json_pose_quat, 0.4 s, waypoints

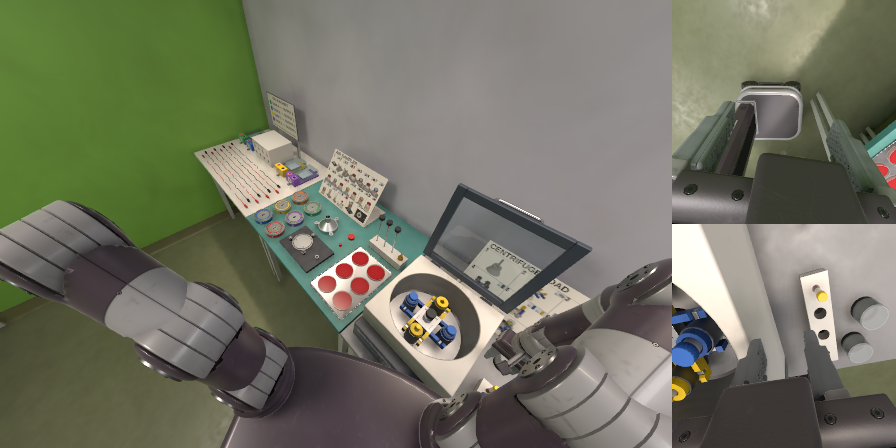R 282 -384 1001, 0 1 -100, -60 -80 -1, 40. L 101 484 1067, 0 1 -100, 98 -18 0, 94. Base. Camera 17 21 1731, 66 18 -73, 26 -97 0
{"right": {"position": [0.282, -0.384, 1.001], "rotation": [0.006, -0.948, 0.319, 0.002], "gripper": 0.040}, "left": {"position": [0.101, 0.484, 1.067], "rotation": [0.003, -0.767, -0.641, -0.003], "gripper": 0.094}, "base": [0.000, 0.000, 0.000]}

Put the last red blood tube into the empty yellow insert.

{"right": {"position": [0.249, -0.436, 0.910], "rotation": [0.002, -0.946, 0.324, 0.005]}, "left": {"rotation": [0.004, -0.767, -0.641, -0.003]}}
